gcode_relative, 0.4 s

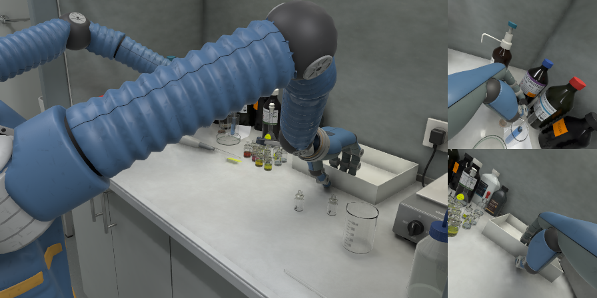R 907 -203 37, 42 3 -91, 90 11 42, 32, tips 27 46 197, 37 105 200, 7 103 199, -22 105 194. L 979 362 78, 82 2 -57, 7 -100 7, 4, tips 25 -54 197, 29 -99 199, 11 -69 111, -19 -65 98. Camera -70 -841 595, 60 69 -39, 76 -65 1

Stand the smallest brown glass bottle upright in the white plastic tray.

T1 G91 G1 X-0.5 Y-0.2 Z7.0 A0.0 B0.0 C0.0 S47.0
T1 M100 (thumb) -0.3 -3.6 0.2
T2 G91 G1 X0.0 Y0.1 Z0.0 A0.0 B0.0 C0.0 S0.0
T2 M100 (middle) 0.1 -0.2 -5.0
T2 M100 (ring) 0.0 -1.1 -3.9
